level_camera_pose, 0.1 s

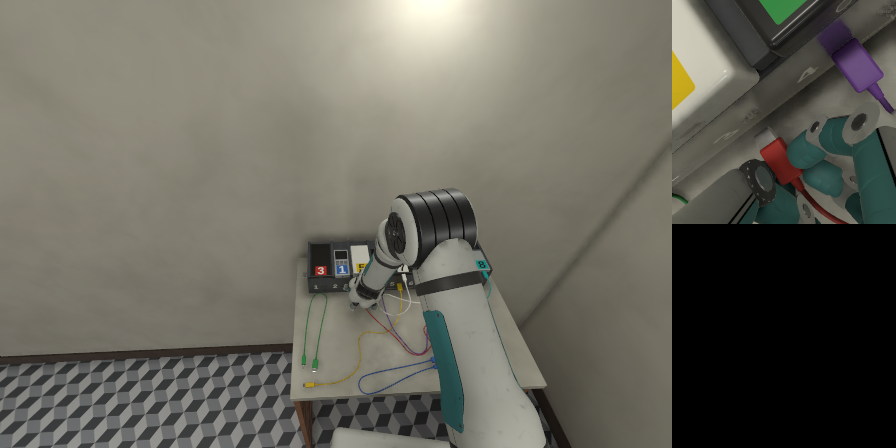R 88 887 593, -1 89 46, -2 46 -89, 29, tips 0 28 99, 14 -2 134, 12 15 136, -12 14 136, -14 -2 134. Base. Camera 922, 0 69 73, 100 0 0
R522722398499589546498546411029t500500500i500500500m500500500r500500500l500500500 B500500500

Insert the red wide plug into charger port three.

R522722398499589546498546411014t500500501i495503497m496497497r504497497l504502497
